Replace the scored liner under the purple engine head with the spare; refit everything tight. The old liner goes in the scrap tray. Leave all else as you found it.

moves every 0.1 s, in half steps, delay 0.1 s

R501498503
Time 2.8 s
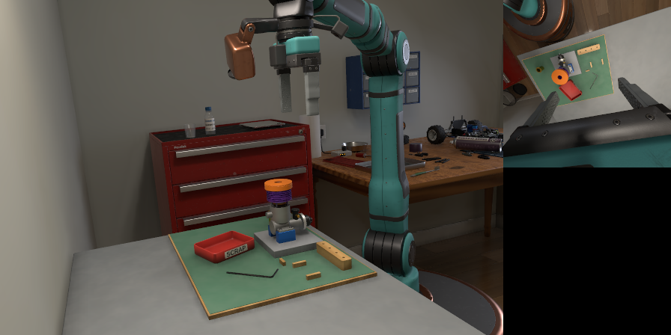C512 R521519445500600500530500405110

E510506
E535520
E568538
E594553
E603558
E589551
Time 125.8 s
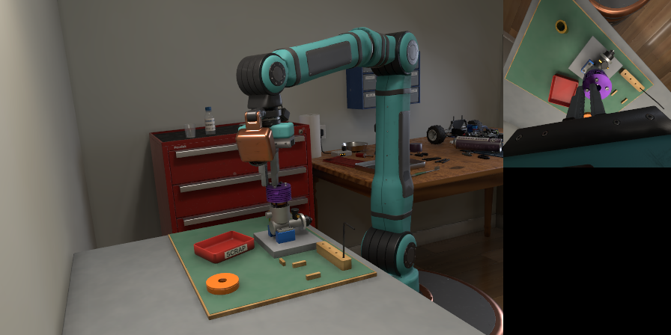C512 R506559470501600500588500452012

R501498502500660500500
R501496502500660500500
R502496501500660500500
R502496501502660501500
R501498502502660500500
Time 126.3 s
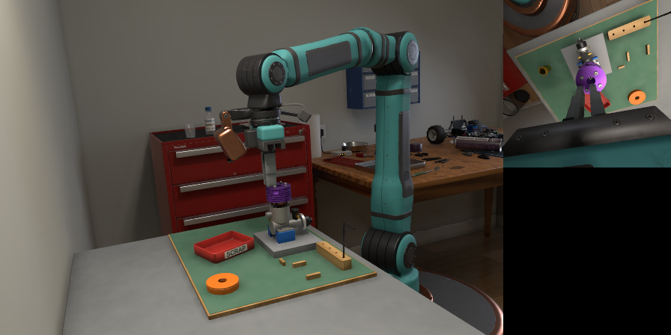C512 R506559470501600500503500400012

R502498502500660500500
R502498502500662500500
R503498501500662500500
R501498502500662500500
R501498501500660500500
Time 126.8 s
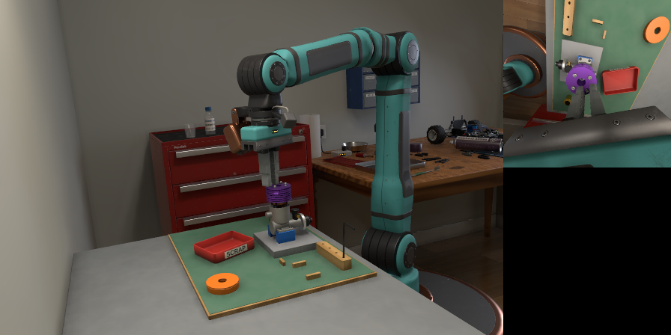C512 R506559470500600500415500447012

R502498501500660500500
R502498501500660500500
R502498502500652500500
R500498502500614500500
R501498502499570498500
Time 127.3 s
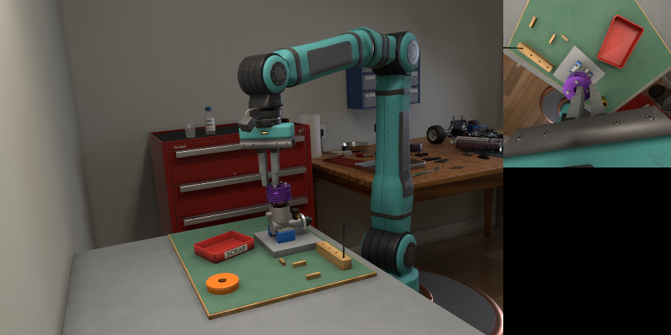C512 R506559470500600500409500542012

hold
hold
R501496502500502500500
hold
R501498502500492500489
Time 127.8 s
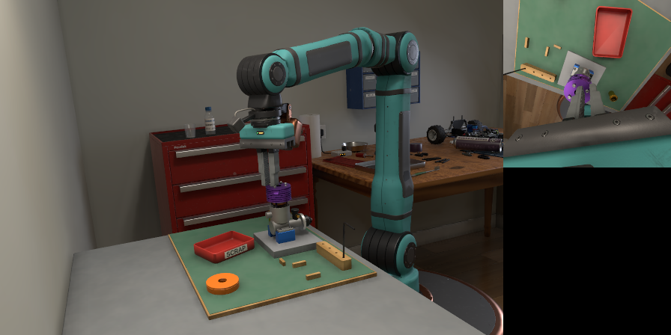C512 R506559470500600500416500554012

R501498502500454500500
R501498502500408500500
R501498502500370500500
R501498502500350500500
R500498502500344502500
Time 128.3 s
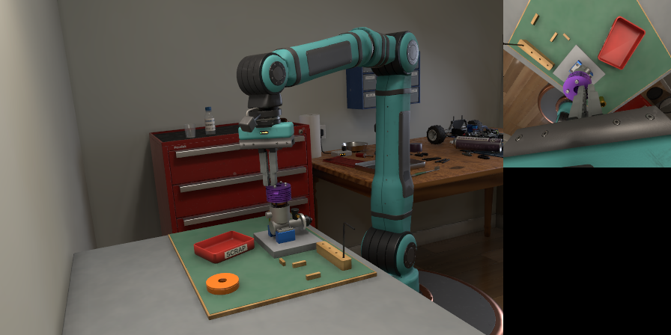C512 R506559470501600500400501503006

R500498502500342502500
R500498502500340502500
R499498502499340502500
R499498502499338502500
R499498501499340501500
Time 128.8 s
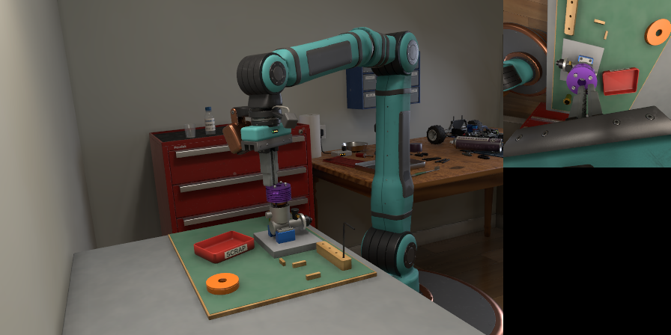C512 R507559470501600500446501416006

R498498501498340501500
R500498500498340501500
R500498500498340500500
R500498500498338502500
R500498500498338501500
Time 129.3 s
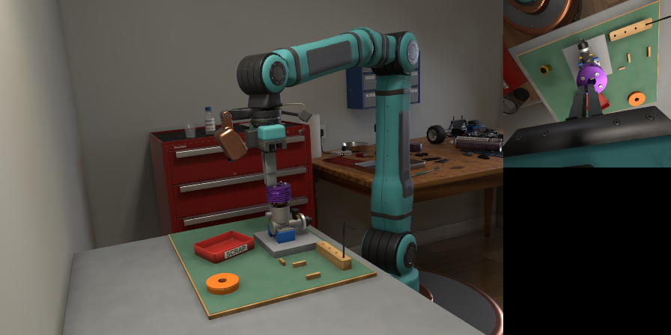C512 R507559470501600501545500411006

R500498500497338501500
R500498500497340500500
R500498500498340501500
R500500500498340501500
R500500500498340501500
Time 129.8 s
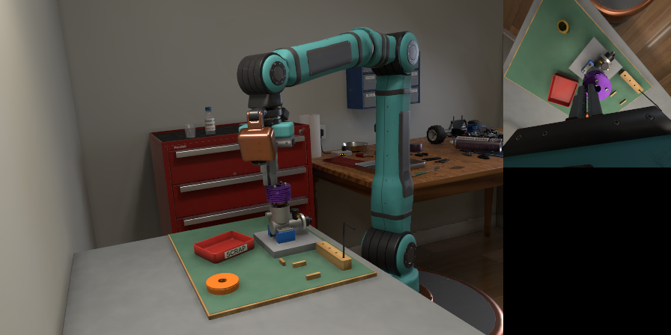C512 R506559471500600500600500494006

R500500500500340500500
R500500498500340500500
R501500498500338500500
R501500498500338500500
R501500499500338500500
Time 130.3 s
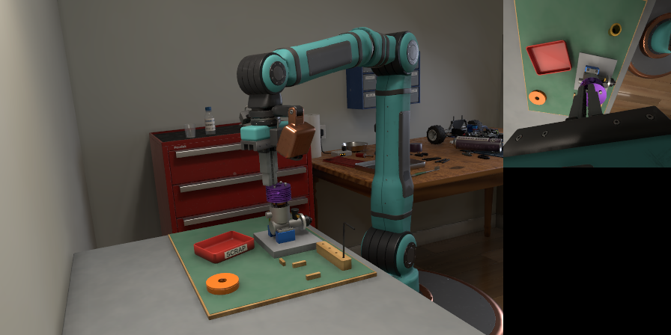C512 R506559470500600500555500583006

R502500499500340500500
R502500499500340500500
R502500500500348500500
R502500500500386500500
R502500500500438500510
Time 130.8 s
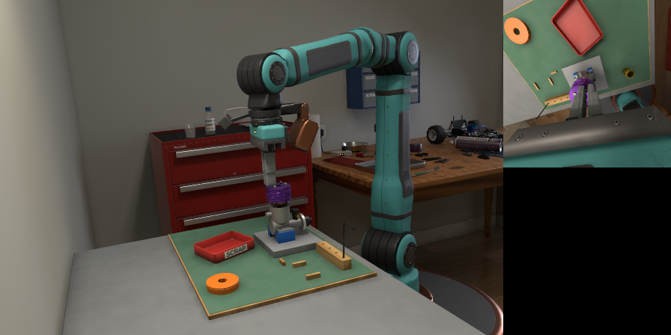C512 R506559470500600500460500592006

R502500501500514500506
R502498501500580500500
R504496502500628500500
R501496503500650500500
R502498502500658500500
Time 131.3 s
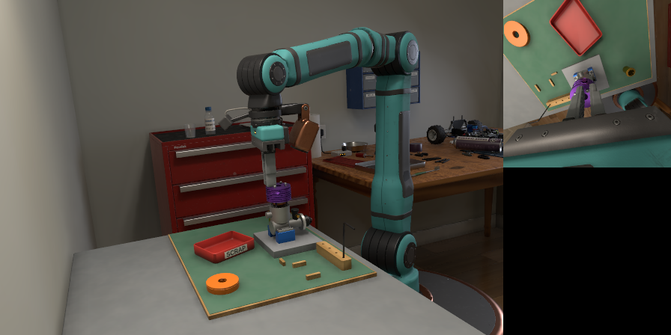C512 R506559470500600500490500599012

R502498502500660500500
R502498502500660500500
R503498501498660501500
R501498502498660501500
R501498501499662501500
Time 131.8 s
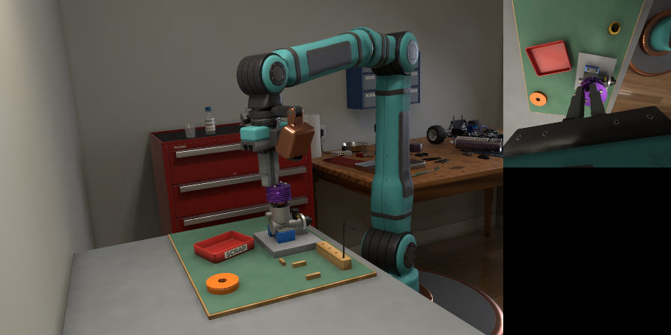C512 R506559470500600500586500551012

R501498503500662500500
R501498503500662500500
R502498502500660500500
R502498502500660500500
R503498501500660500500
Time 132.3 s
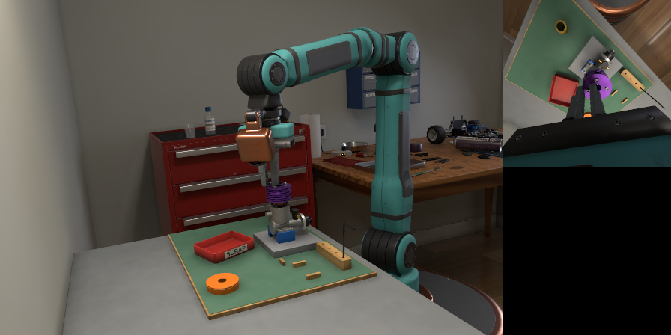C512 R506559470500600500587500452012

R501498502500662500500
R501496502500662500500
R502496501500662500500
R502496501500660500500
R501498502500660500500
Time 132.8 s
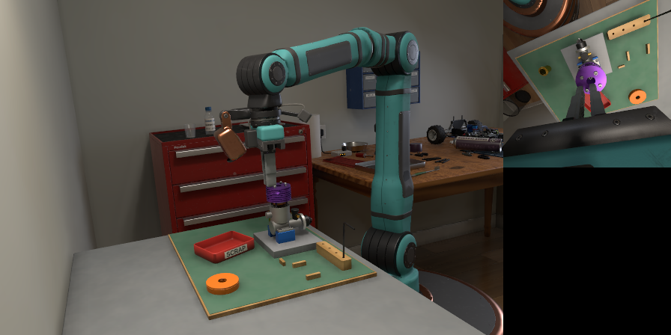C512 R506559470501600500502500400012

R502498502500660500500
R502498502500660500500
R501498502500662500500
R501498502500654500500
R501498501500616500500
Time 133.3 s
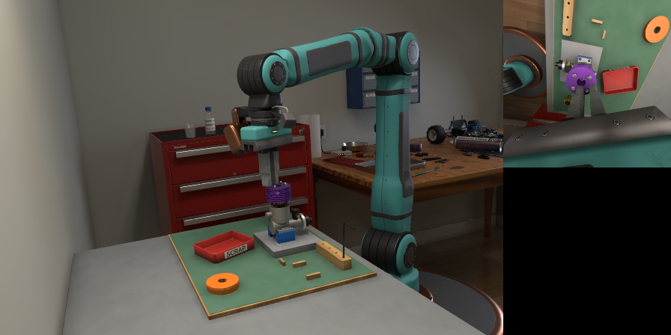C512 R506559470500600499415500448012

hold
hold
hold
hold
hold
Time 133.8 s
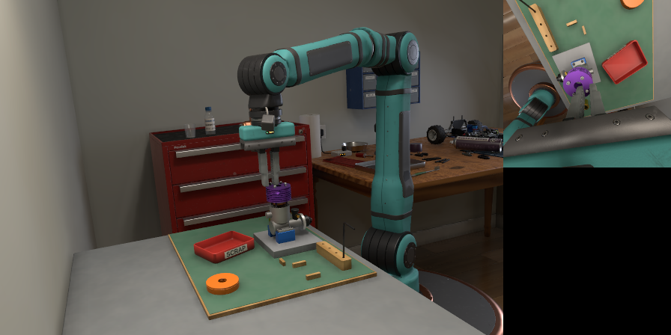C512 R506559470500600499403500475012

R501498502500454500489
R501498502500408500500
R501498502502366501500
R502498501502348501500
R502498501500342500500
R500498500500340500500
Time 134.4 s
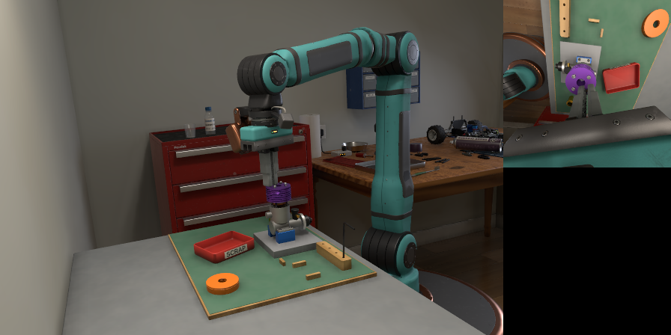C512 R506559470500600500437500422005

R500498500500340500500
R500496500498340501500
R500496500498340500500
R500496500498340500500
R500496500498338499500
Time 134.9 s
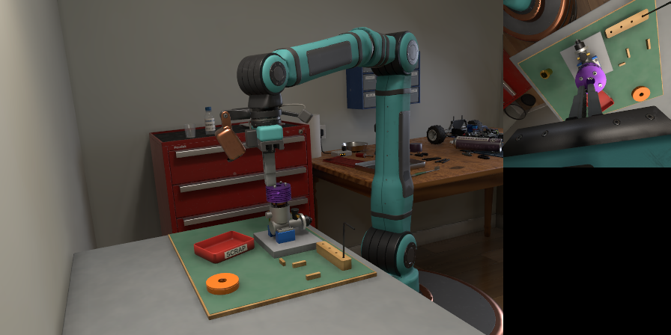C512 R506559470500600501535500406005

R500496500497338501500
R500496500497338500500
R500496500498340501500
R500496500498340501500
R500496500500340500500
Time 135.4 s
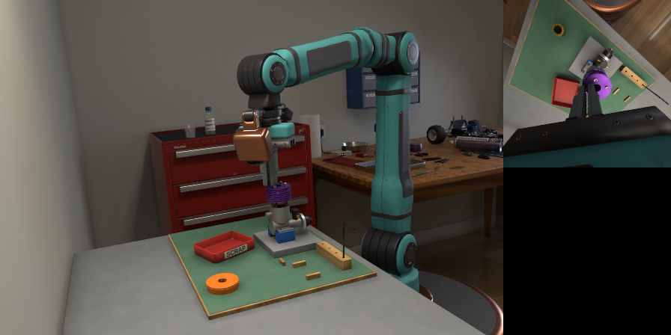C512 R506559470500600500599500484005

R502496500500338500500
R502496500500338500500
R502498501500338500500
R502498501500340500500
R501498501500340500500
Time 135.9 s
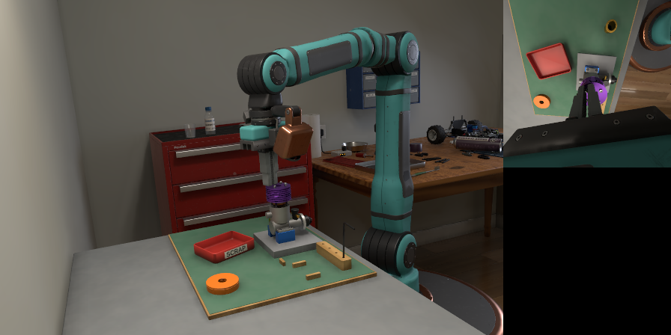C512 R506559470500600500564500577005

R501498502500340500500
R503496501500338500500
R502496502500346500500
R502494500500384500500
R502492500
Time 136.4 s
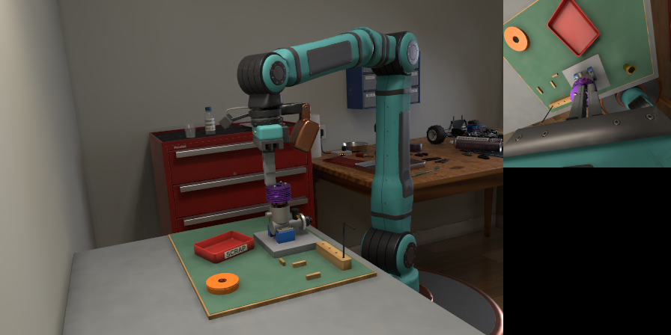C512 R506559470500600500467500594005

hold
hold
hold
hold
hold
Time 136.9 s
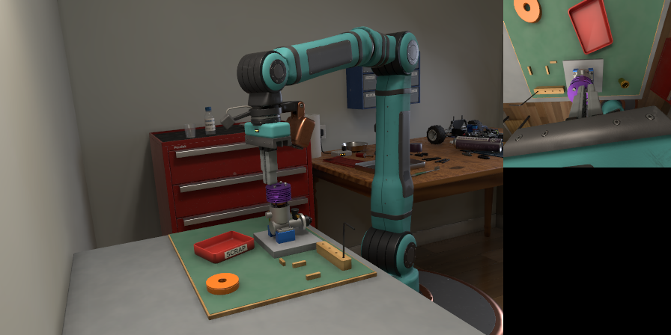C512 R506558470500600500448500586005

R501500503
R501504503500500500510
R501504503500500500506
hold
hold
R502496501
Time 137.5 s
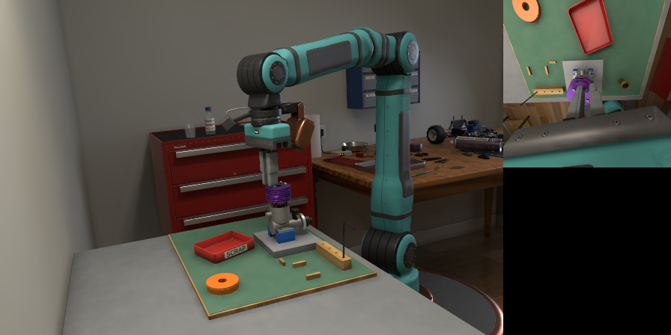C512 R506559470500600500448500586011

R502478501500506500500
R502462501500518500500
R503456502500552500500
R505464503500588500500
R505474503500618500500
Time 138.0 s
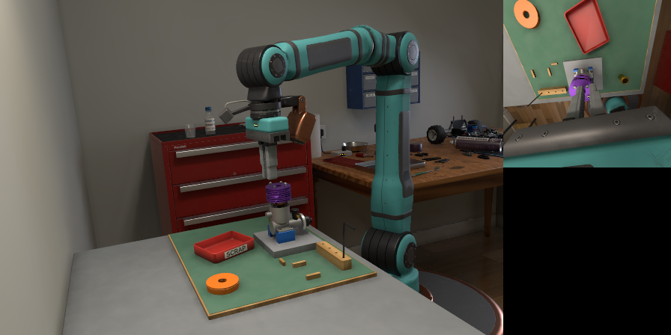C512 R506554470500600500466500594011

R507484505500634500500
R507490503500640500500
R506492504500644500500
R507494503500644500500
R506496504500644500500
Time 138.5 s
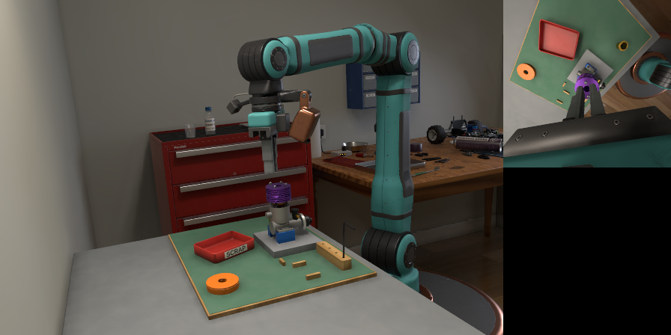C512 R507552471500600500552500585011

R507498503498644501500
R507498505499644501500
R508498503499644502500
R507498504500644500500
R507500504500644500500
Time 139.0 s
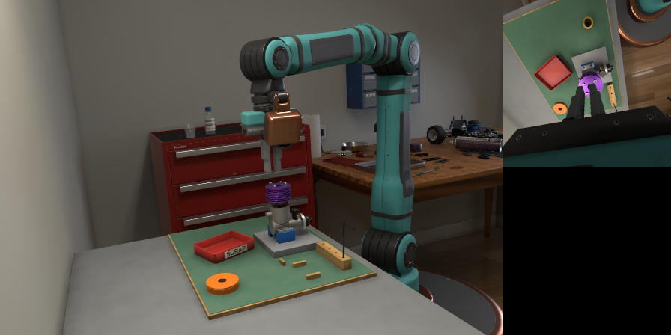C512 R508552471500600500600500509011

R506500505500644500500
R506502503500644500500
R507500502500644500500
R506502504500644500500
R507500502500644500500
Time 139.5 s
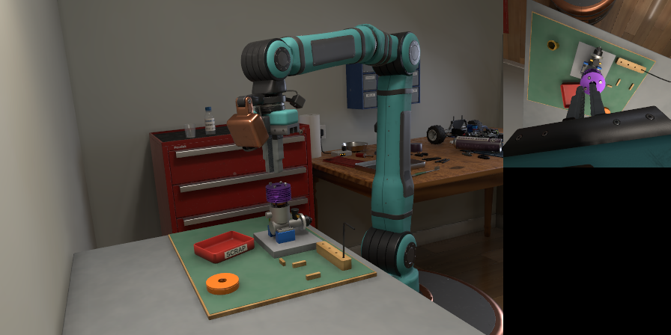C512 R509552471500600500567500425011

R507502504500644500500
R507502504500644500500
R507502505500644500500
R506502503500644500500
R506500504500644500500
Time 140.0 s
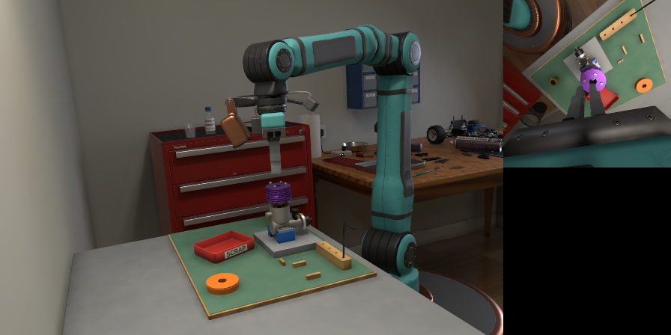C512 R510553472500600500479500402011

R507502503500644500500
R506502504500644500500
R507502503500644500500
R507502504501644499500
R508502503501644498500
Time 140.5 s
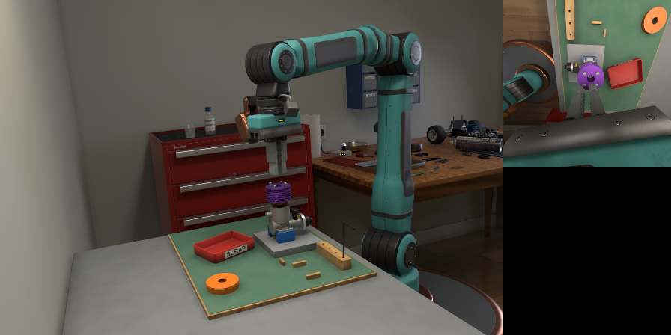C512 R511554472500600499409500458011

R507502503500642500500
R505502503500638500500
R506502502500618500500
R504500503500594500500
R502500501500560500500
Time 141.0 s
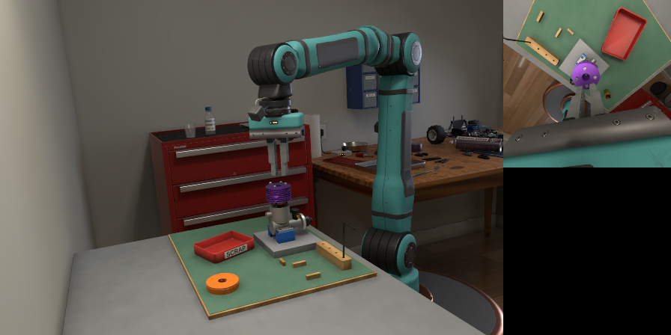C512 R512555472500600500408500540011

hold
hold
hold
hold
hold
R501506502
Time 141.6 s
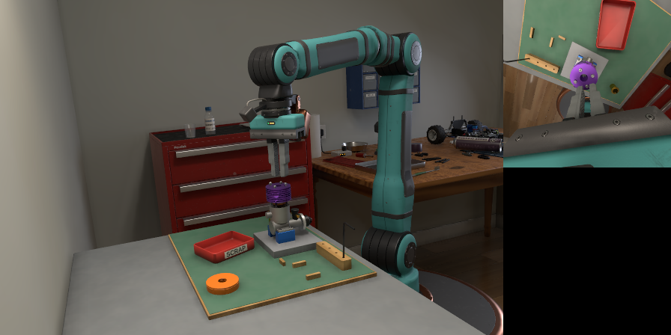C512 R512555472500600500415500552011

R501516502
R501522502
R501524502
hold
R503510501
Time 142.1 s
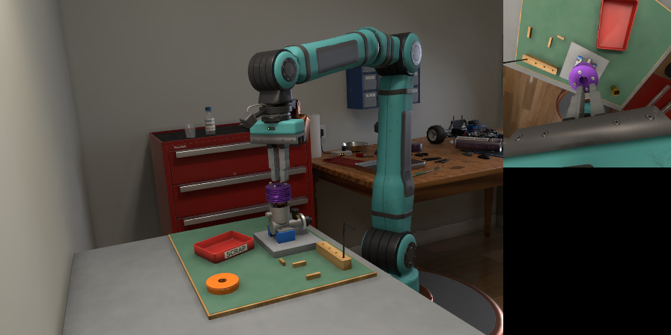C512 R512558472500600500415500552011

hold
hold
hold
R501498502500500500489
hold
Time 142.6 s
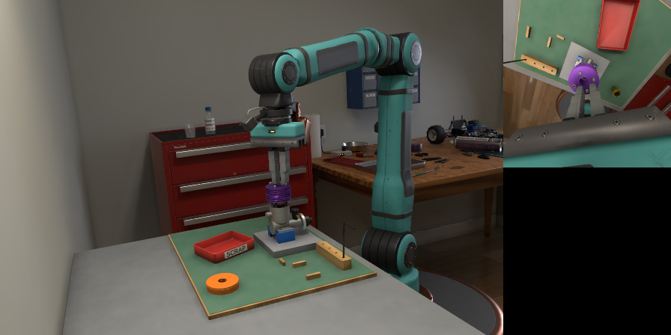C512 R512559472500600500415500552006

hold
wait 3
R501498502500454500500
R501498502500408500500
R501498502500368500500
R501498502500350500500
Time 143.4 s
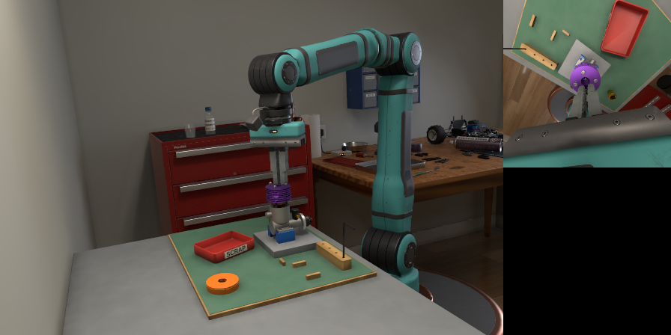C512 R512559472500600500402500521006

R500498502500344500500
R500498502500340502500
R500498502500340502500
R499498502499340502500
R499498502499340502500
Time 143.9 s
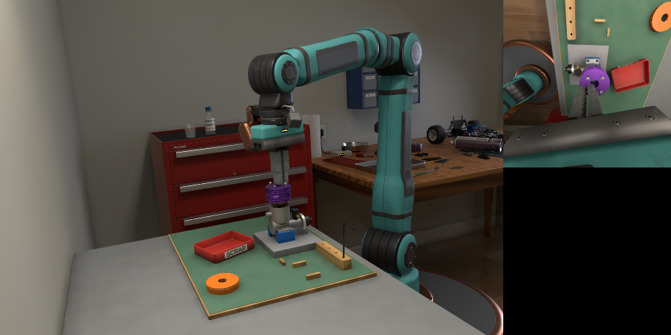C512 R512559472501600500431501427006

R499498501499340501500
R498498501498338501500
R498498501498338501500
R498498500498338500500
R498498500498340502500
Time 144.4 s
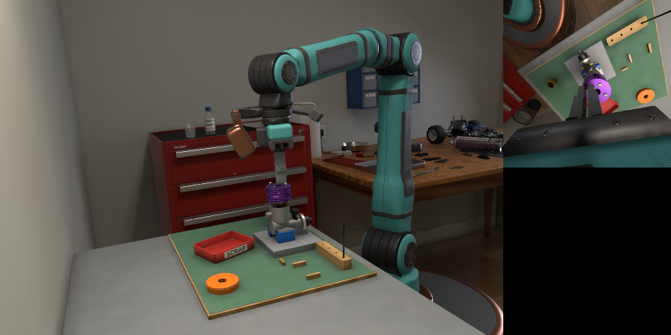C512 R512559473501600501518500402006

R498498499498340501500
R498498499497340501500
R498498499497340500500
R499498498498340501500
R499498498498340501500
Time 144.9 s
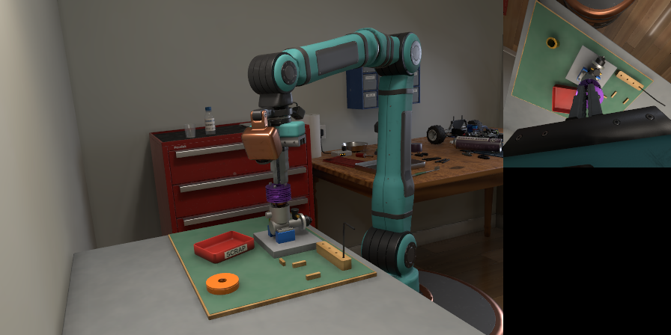C512 R512559473501600501597500476006

R500498498498338500500
R500498498498338500500
R500498498498338500500
R501498498498340499500
R501498498498340499500
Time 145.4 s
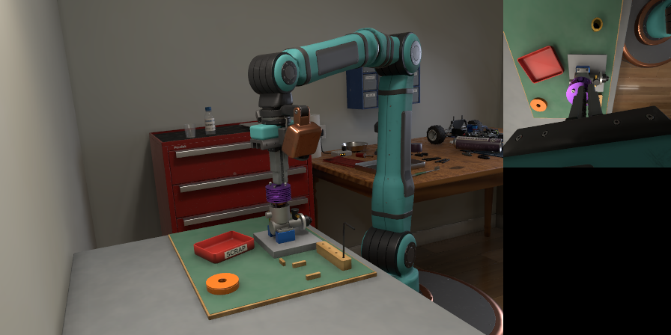C512 R512559473500600500570500572006

R501498499500340500500
R502498499500340500500
R502498499500340500500
R502498500500348500500
R502498500500386500500
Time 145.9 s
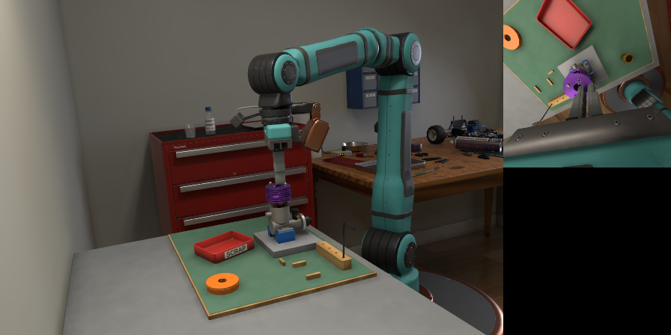C512 R512559472500600500474500597006

R502498501500438500510
R502498501500514500506
R502498501500580500500
R502498501500626500500
R502498501500648500500
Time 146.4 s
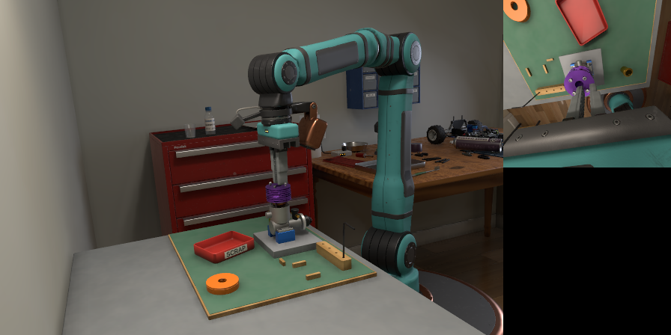C512 R512559472500600500478500598012

R502498502500656500500
R502498502498660500500
R503498504498660500500
R503498501498662501500
R501498502500660500500
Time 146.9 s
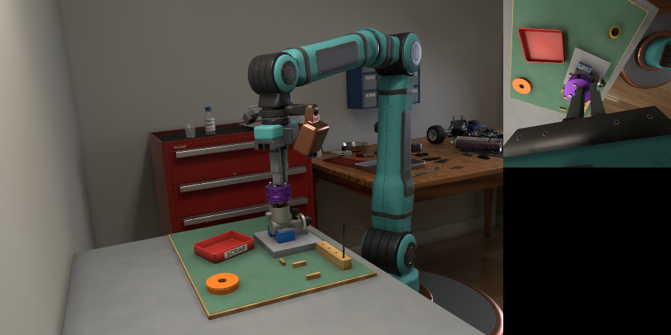C512 R512559472500600500572500570012

R501498501500660500500
R502498501500660500500
R501498503500662500500
R502498502500662500500
R502498502500662500500
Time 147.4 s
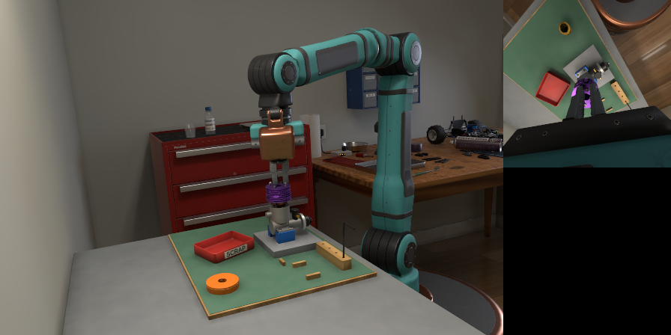C512 R512559472501600500596499473012

R502498501500660500500
R503496501501660502500
R501496502501660502500
R502496501502660501500
R502498501500660500500
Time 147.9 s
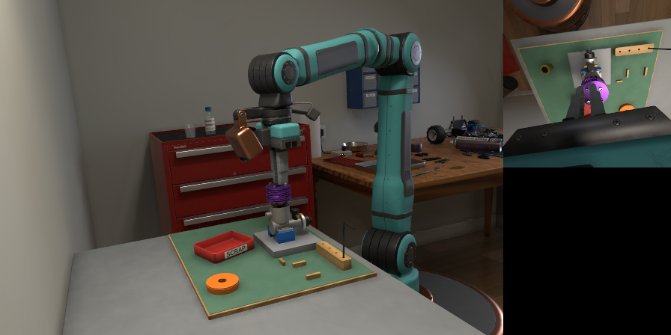C512 R512559472500600500525500403012

R501498502500660500500
R502498502500660500500
R500498502500660500500
R501498502500662500500
R501498502500662500500
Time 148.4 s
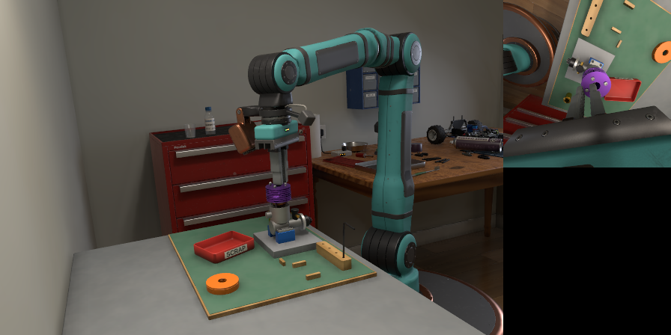C512 R512559472500600500430500429012

R501498501500662500500
R502498501500660500500
R502498501500660500500
R502498500500652500500
R502498502500614500500
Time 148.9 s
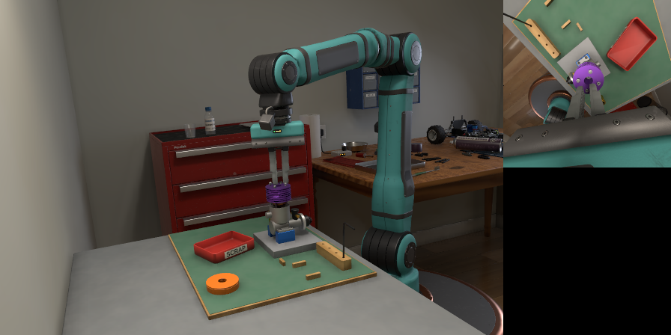C512 R512559472500600500403500525012

R500498502500570500500
R501498502
hold
hold
hold
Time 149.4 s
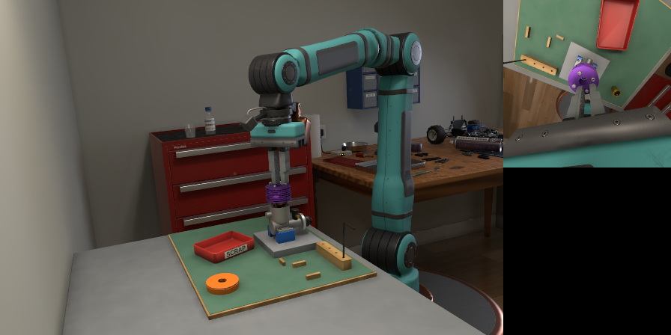C512 R512559472500600500415500553012

hold
R501498502500452500489
R501498502500406500500
R501498502500366500500
R501498502500350500500
R500498502500344500500
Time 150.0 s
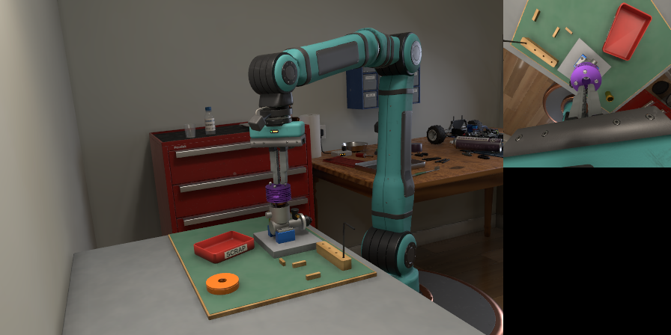C512 R512559472500600500401500511006

R500498502500340500500
R500498502500340500500
R499498502499338502500
R499498502499340502500
R499498501499340501500
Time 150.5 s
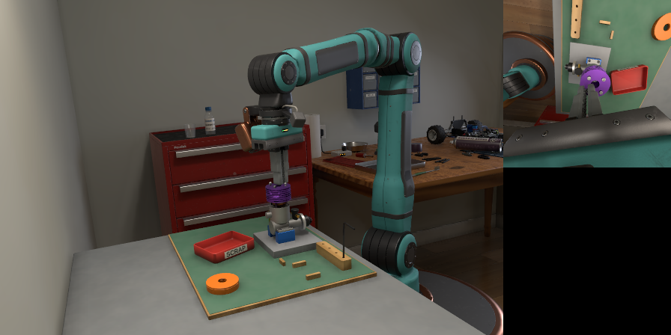C512 R512559472501600500439501420006

R500498500498340501500
R500498500498340501500
R500498500498338502500
R500498500498338502500
R500498500498338501500
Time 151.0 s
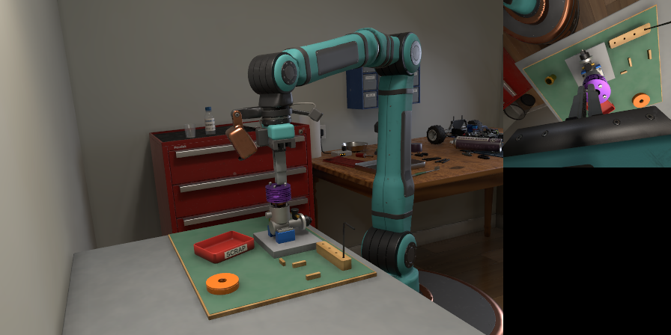C512 R512559473501600501538501407006

R500498500497340501500
R500498500497340500500
R500498500499340498500
R500498500500340500500
R500498498500340500500
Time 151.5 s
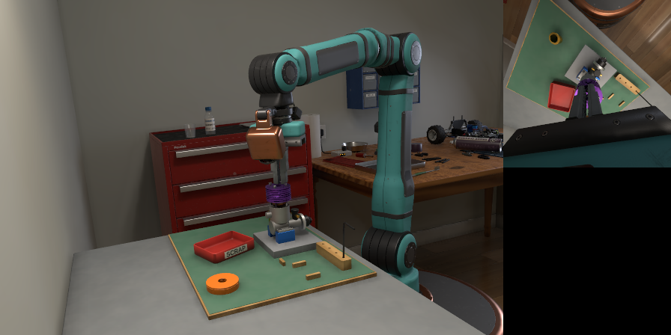C512 R512559473500600500599500486006

R500498498498340500500
R500498498498338500500
R501498498498338499500
R501498498500338500500
R501498499500340500500
